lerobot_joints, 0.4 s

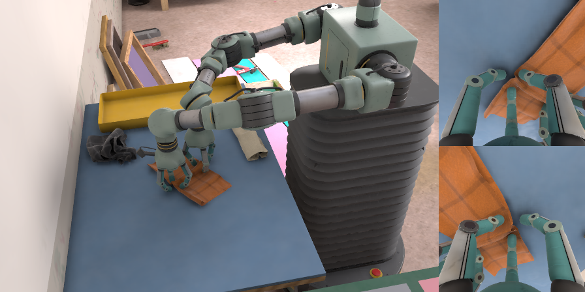R joints 82 2 -93 68 -128 101 57, 545 43 15, 1 0 -100, -93 37 -1, 36, tips 0 -24 146, 21 12 147, -25 15 146. L joints 93 9 -120 48 -91 83 -71, 644 121 15, 0 0 -100, 15 -99 0, 30, tips 0 23 147, 17 -10 147, -22 -14 146. Torso joints 311. Base. Camera 619 1151 961, -10 -78 -62, -98 16 -5
{"right_j1.pos": 82.2, "right_j2.pos": 2.1, "right_j3.pos": -92.7, "right_j4.pos": 68.4, "right_j5.pos": -128.0, "right_j6.pos": 101.1, "right_j7.pos": 56.9, "right_grip.pos": 25, "right_thumb_x.pos": 0.0, "right_thumb_y.pos": -24.2, "right_thumb_z.pos": 146.4, "right_index_x.pos": 21.5, "right_index_y.pos": 12.2, "right_index_z.pos": 146.5, "right_middle_x.pos": -24.9, "right_middle_y.pos": 14.9, "right_middle_z.pos": 145.9, "left_j1.pos": 92.8, "left_j2.pos": 9.1, "left_j3.pos": -120.5, "left_j4.pos": 48.3, "left_j5.pos": -90.7, "left_j6.pos": 82.7, "left_j7.pos": -70.8, "left_grip.pos": 21, "left_thumb_x.pos": 0.0, "left_thumb_y.pos": 22.6, "left_thumb_z.pos": 146.8, "left_index_x.pos": 17.4, "left_index_y.pos": -10.5, "left_index_z.pos": 147.0, "left_middle_x.pos": -22.2, "left_middle_y.pos": -13.5, "left_middle_z.pos": 146.4, "t1.pos": 310.6, "forward.pos": 0.0, "left.pos": 0.0, "turn_left.pos": 0.0}

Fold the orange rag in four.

{"right_j1.pos": 82.0, "right_j2.pos": 1.4, "right_j3.pos": -92.9, "right_j4.pos": 66.7, "right_j5.pos": -127.7, "right_j6.pos": 101.0, "right_j7.pos": 56.2, "right_grip.pos": 16, "right_thumb_x.pos": 0.0, "right_thumb_y.pos": -16.8, "right_thumb_z.pos": 146.6, "right_index_x.pos": 15.2, "right_index_y.pos": 8.8, "right_index_z.pos": 146.6, "right_middle_x.pos": -20.1, "right_middle_y.pos": 11.2, "right_middle_z.pos": 146.3, "left_j1.pos": 92.7, "left_j2.pos": 9.2, "left_j3.pos": -120.6, "left_j4.pos": 49.3, "left_j5.pos": -91.0, "left_j6.pos": 82.1, "left_j7.pos": -69.6, "left_grip.pos": 10, "left_thumb_x.pos": 0.0, "left_thumb_y.pos": 14.2, "left_thumb_z.pos": 146.7, "left_index_x.pos": 9.6, "left_index_y.pos": -5.8, "left_index_z.pos": 146.1, "left_middle_x.pos": -15.7, "left_middle_y.pos": -9.1, "left_middle_z.pos": 146.3, "t1.pos": 310.4, "forward.pos": 0.1, "left.pos": 0.0, "turn_left.pos": 0.0}
